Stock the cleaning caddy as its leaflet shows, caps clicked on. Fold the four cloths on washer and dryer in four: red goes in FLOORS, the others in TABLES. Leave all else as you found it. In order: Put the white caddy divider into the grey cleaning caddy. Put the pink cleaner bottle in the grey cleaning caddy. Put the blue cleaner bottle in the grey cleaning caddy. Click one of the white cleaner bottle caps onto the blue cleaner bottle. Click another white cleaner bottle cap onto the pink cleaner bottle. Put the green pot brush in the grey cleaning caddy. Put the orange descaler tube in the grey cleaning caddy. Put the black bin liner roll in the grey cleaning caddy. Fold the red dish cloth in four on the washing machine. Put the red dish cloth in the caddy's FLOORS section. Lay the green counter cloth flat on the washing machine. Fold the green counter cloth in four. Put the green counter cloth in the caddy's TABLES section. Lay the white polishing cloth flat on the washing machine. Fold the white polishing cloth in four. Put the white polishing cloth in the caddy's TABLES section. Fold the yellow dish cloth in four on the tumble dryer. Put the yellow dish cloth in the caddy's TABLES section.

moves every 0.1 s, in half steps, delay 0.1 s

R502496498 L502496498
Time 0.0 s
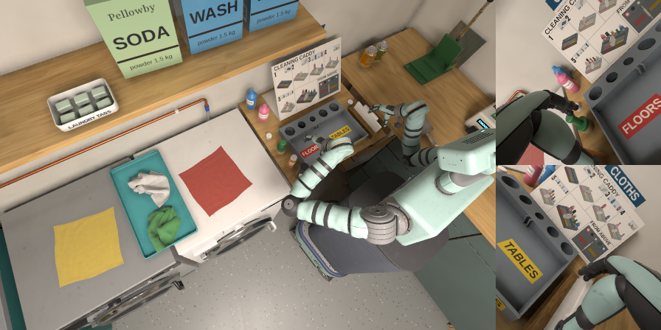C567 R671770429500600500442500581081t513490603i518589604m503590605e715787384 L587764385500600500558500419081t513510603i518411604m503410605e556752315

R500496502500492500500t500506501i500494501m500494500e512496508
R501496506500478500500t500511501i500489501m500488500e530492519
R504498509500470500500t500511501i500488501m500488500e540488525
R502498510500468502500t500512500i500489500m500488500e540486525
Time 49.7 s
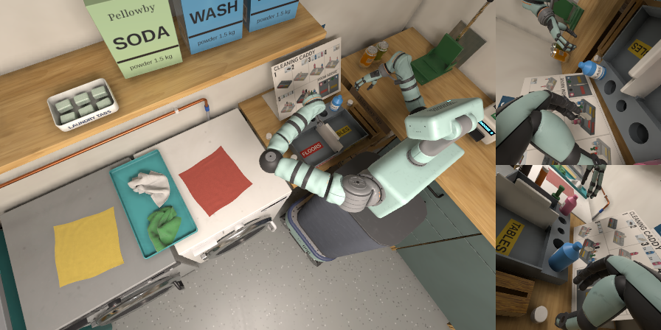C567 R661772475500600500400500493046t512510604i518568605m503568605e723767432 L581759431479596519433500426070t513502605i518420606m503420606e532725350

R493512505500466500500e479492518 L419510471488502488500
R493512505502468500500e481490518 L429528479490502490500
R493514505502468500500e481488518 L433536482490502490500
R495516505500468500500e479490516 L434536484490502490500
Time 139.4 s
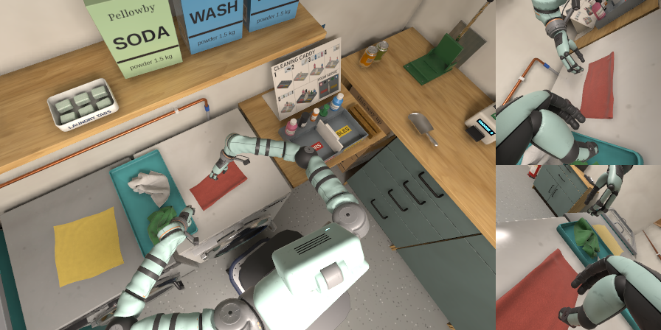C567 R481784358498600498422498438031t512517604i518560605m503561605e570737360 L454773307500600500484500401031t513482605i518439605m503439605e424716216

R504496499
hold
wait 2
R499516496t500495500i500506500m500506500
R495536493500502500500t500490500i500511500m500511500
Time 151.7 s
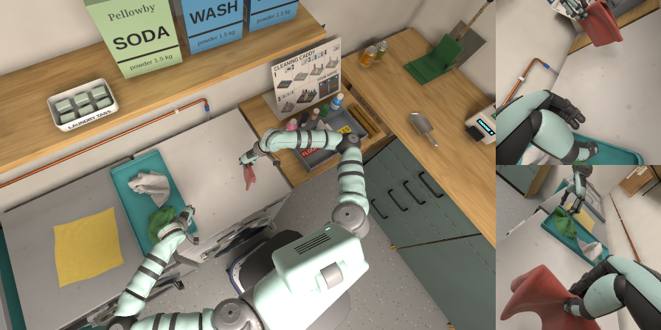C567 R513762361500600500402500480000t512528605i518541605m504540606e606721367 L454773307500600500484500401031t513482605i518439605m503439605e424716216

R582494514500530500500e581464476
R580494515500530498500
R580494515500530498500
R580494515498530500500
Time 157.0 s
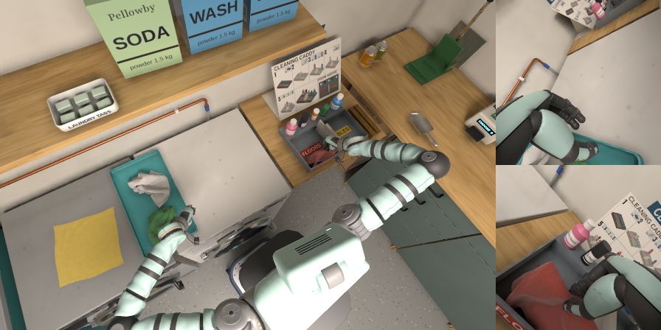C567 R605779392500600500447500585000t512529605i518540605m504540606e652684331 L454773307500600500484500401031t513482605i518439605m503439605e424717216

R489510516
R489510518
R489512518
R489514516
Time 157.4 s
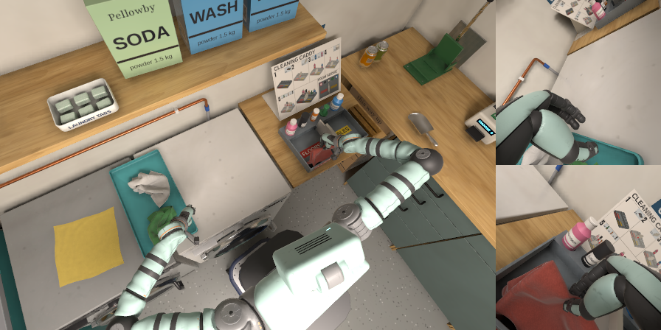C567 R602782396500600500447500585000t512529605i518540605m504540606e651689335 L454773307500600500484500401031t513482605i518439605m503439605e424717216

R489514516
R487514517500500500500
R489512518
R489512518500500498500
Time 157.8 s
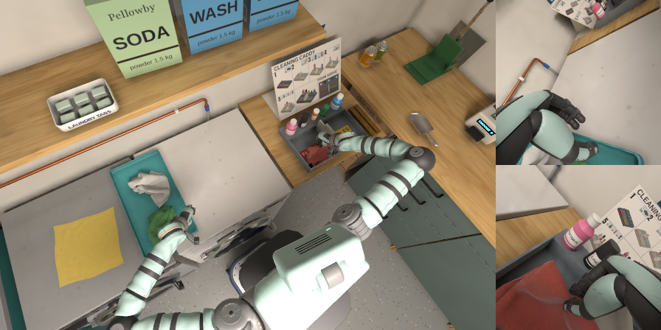C567 R600786400500600500447500585000t512529605i518540605m504540606e650694339 L454773307500600500484500401031t513482605i518439605m503439605e424717216

R487514517
R487514517
R489514518500500500500
R489514518
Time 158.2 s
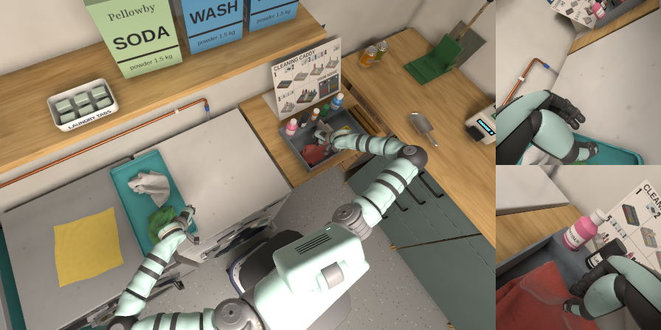C567 R597790405501600499447501585000t512529605i518540605m504540606e648699343 L454773307500600500484500401031t513482605i518439605m503439605e423717216

R489514516
R489512516500502500500
R489512518
R487514517500500498500
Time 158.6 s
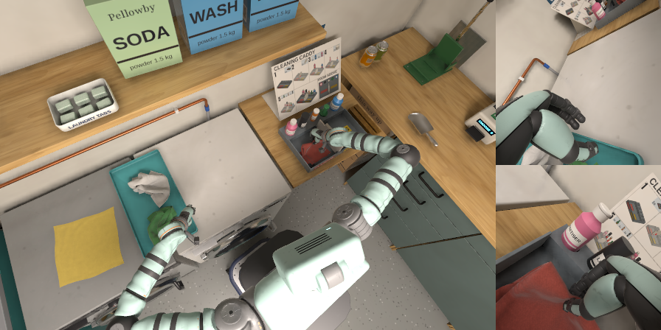C567 R595794409501600498448502585000t512529605i518540605m504540606e646704346 L454773307500600500484500401031t513482605i518439605m503439605e424717216

R487514517
R489514518500500500500
R489514518
R489512516500500500500
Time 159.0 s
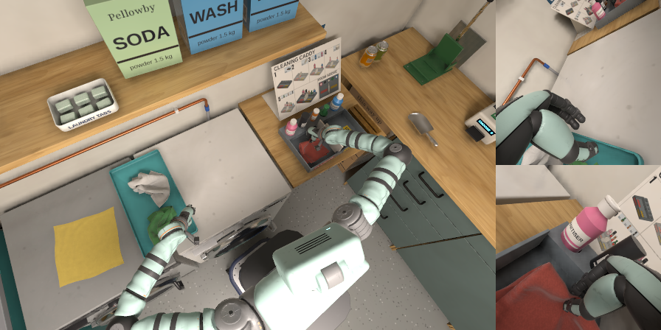C567 R592798414501600497448503585000t512529605i518540605m504540606e643709350 L454773307500600500484500401031t513482605i518439605m503439605e424717216

R493506507
hold
hold
hold
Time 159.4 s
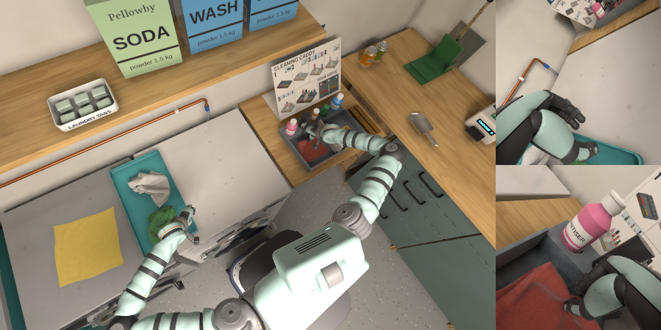C567 R591800415502600497448503585000t512529605i518540605m504540606e641712351 L454773307500600500484500401031t513482605i518439605m503439605e423717216

hold
R500500500
R500506500t501508497i500498499m500501499
Rt501499499i500511502m500510500
Rt501493499i500516501m500515500
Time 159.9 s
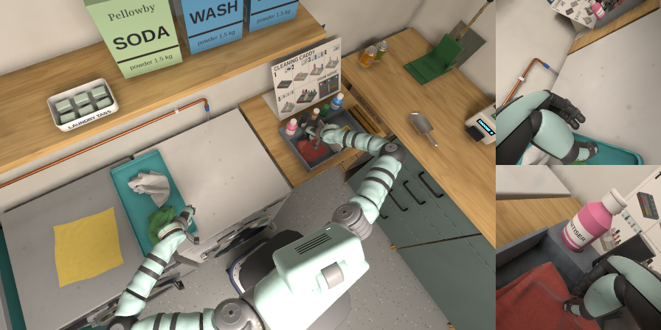C567 R591801416502600497448503585000t512529605i518541605m504540606e641713352 L454773307500600500484500401031t513482605i518439605m503439605e424717216

Rt501492500i500517501m500513500
Rt500493500i500512499m500510500
Ri500506499
Ri500502499
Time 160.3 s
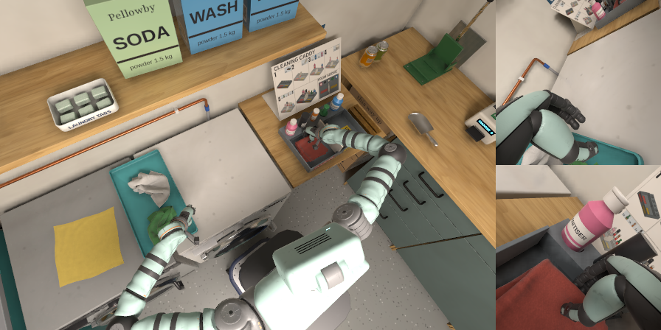C567 R591801416502600497448503585021t513522604i518556606m504555605e641713352 L454773307500600500484500401031t513482605i518439605m503439605e423717216

hold
Rm500502500
hold
hold
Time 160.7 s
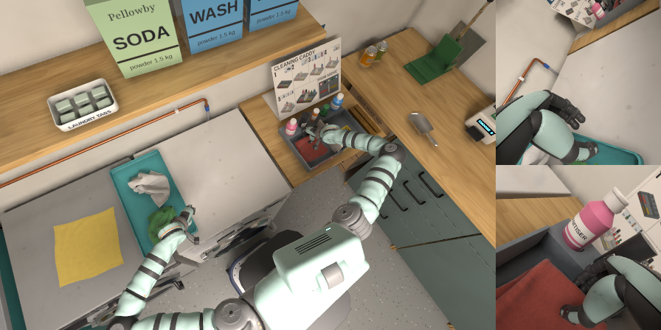C567 R591801416502600497448503585024t513521604i518558605m504557605e641713352 L454773307500600500484500401031t513482605i518439605m503439605e424717216

hold
R496492501
R495486505
R494484509
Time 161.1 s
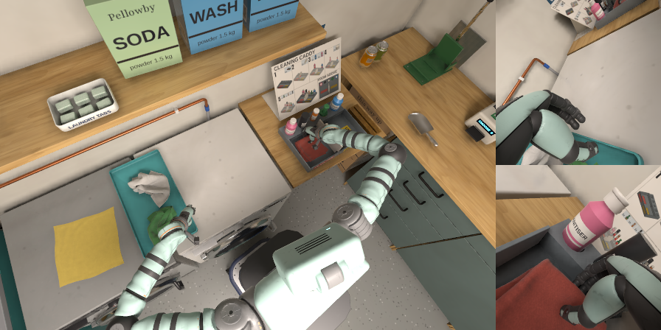C567 R591801416502600497448503585025t513521604i518558605m504557605e641713352 L454773307500600500484500401031t513482605i518439605m503439605e424717216

R494484509m499502501
R495482505
R496478503m499504501
R498478500m500502500
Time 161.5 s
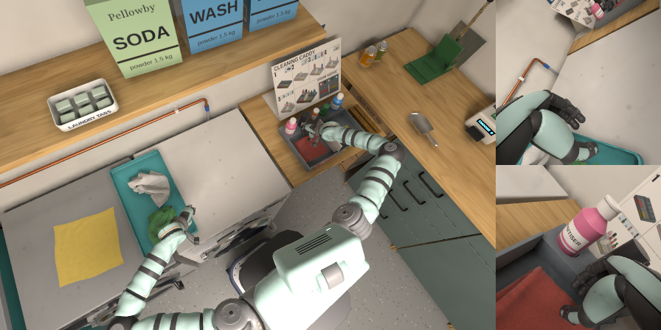C567 R589797418501600497448503585025t513521604i518558605m503557605e640712352 L454773307500600500484500401031t513482605i518439605m503439605e423717216

R500474498m501499500
R506462489
R511452482502500502500
R512448479505500503500
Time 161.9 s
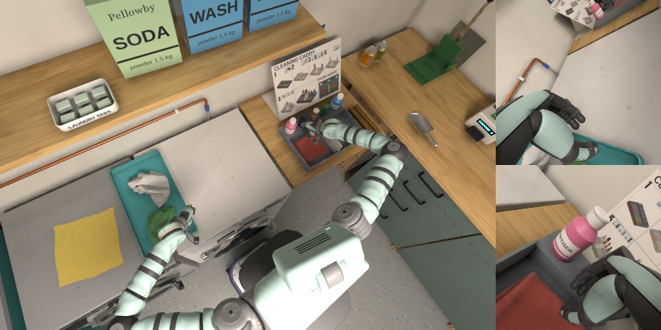C567 R589792418502600498448503585025t513521604i518558605m503558606e642708351 L454773307500600500484500401031t513482605i518439605m503439605e423717216

R512448477
R512452469
R511456461
R512460457
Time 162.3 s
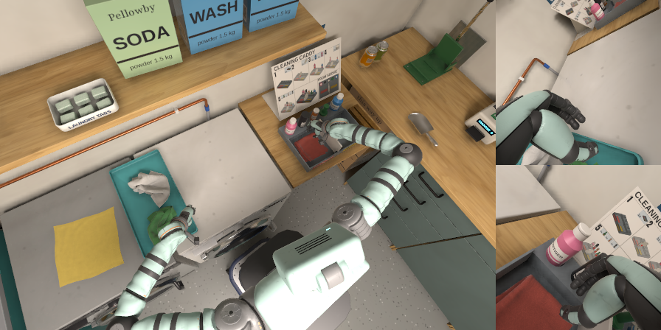C567 R592781413500600500448500585025t513521604i518558605m504558606e646700345 L454773307500600500484500401031t513482605i518439605m503439605e423717216

R512460457
R512460457
R505462454500498500500
R476474448500492500500
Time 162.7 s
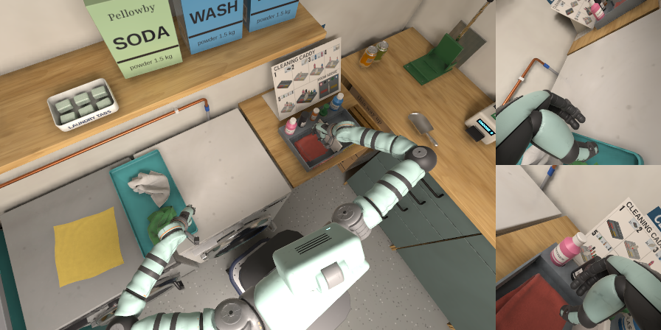C567 R595773404500600500448500585025t513521604i518558605m504558606e650691338 L454773307500600500484500401031t513482605i518439605m503439605e423717216

R442488444500486500500
R426494443498484500500
R423494442498482500500
R423492440500482502500
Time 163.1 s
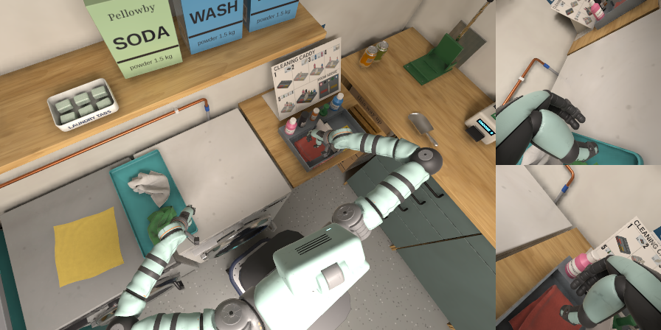C567 R585770392501600500441500581025t513521604i518558605m504558606e650689336 L454773307500600500484500401031t513482605i518439605m503439605e423717216

R425492439500482502500
R427492439500482500500
R425492439498482500500
R425494441498482500500
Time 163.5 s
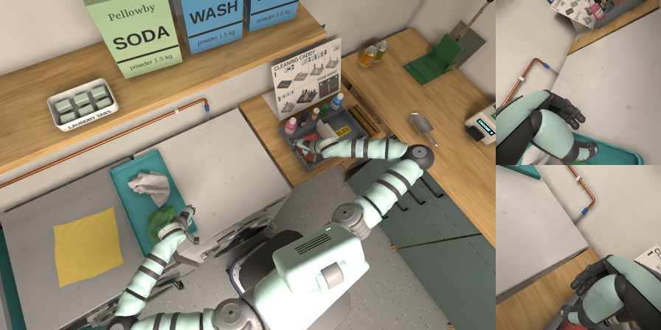C567 R568768379500600501430500572025t513521604i518558605m504558606e648693341 L454773307500600500484500401031t513482605i518439605m503439605e423717216

R430494446500484500500e467530541
R457494466500490502500
R487496486
hold
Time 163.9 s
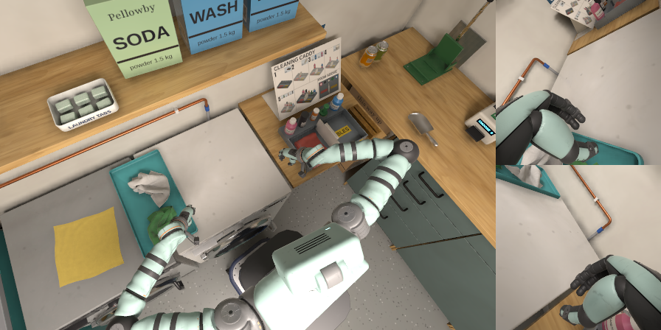C567 R554768369500600500423500564025t513521604i518558605m504558606e642699349 L454773307500600500484500401031t513482605i518439605m503439605e423717216

hold
hold
hold
R500498500
